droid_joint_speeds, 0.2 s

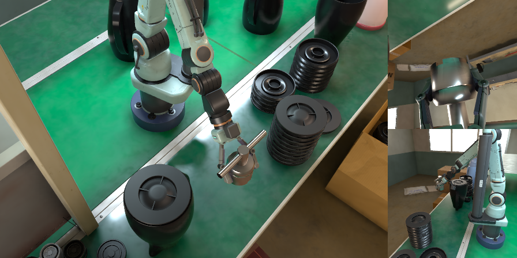R joints -71 9 -14 130 -4 -4 -1, 211 356 247, 35 61 -71, -87 49 0, 56. Camera 593 450 915, -52 -28 -81, -48 87 1

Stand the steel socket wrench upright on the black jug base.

[0.29, -0.38, -0.22, -0.07, 0.00, 0.43, -0.10, 0.50]
